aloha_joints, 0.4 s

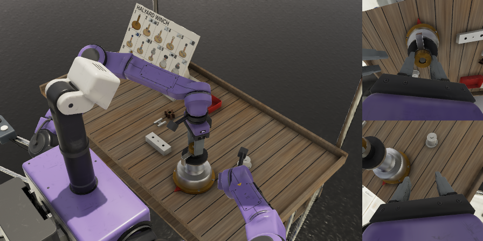R joints 155 50 27 133 90 30 18, 469 -133 105, 46 43 -77, 68 -73 0, 63. L joints 129 20 68 96 96 97 -163, 453 23 159, 0 0 -100, 33 94 0, 40. Torso joints 679. Base. Camera -183 -618 1070, 50 56 -66, 75 -66 1
[2.250, 0.347, 1.187, 1.680, 1.680, 1.693, -2.841, 0.43, 2.707, 0.867, 0.477, 2.324, 1.570, 0.532, 0.320, 0.67, 0.679, 0.000, 0.000, 0.000]

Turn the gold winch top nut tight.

[2.264, 0.340, 1.173, 1.678, 1.698, 1.682, -2.074, 0.59, 2.708, 0.867, 0.476, 2.324, 1.569, 0.532, 0.320, 0.67, 0.679, 0.000, 0.000, 0.000]
